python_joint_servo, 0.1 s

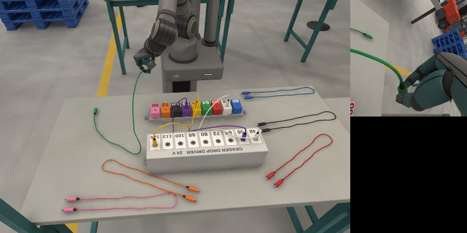R joints 35 16 25 98 144 -96 -63, 363 -168 254, -18 11 -98, -57 -82 1, 1, tips 11 30 104, 13 51 105, 5 38 53. Torso joints 583. Base. Camera 1087 -102 748, -69 4 -72, 7 100 -1
arm.servo_j([0.619, 0.283, 0.441, 1.710, 2.518, -1.667, -1.095])
arm.gripper.move(0.001)
arm.move_thumb(0.011, 0.030, 0.104)
arm.move_index(0.013, 0.051, 0.105)
arm.move_middle(0.005, 0.038, 0.053)
torso.move(0.583)
base.move(0.000, 0.000, 0.000)

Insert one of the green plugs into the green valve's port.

arm.servo_j([0.491, 0.229, 0.505, 1.791, 2.617, -1.683, -0.754])
arm.gripper.move(0.000)
arm.move_thumb(0.014, 0.048, 0.098)
arm.move_index(0.016, 0.034, 0.098)
arm.move_middle(0.005, 0.038, 0.052)
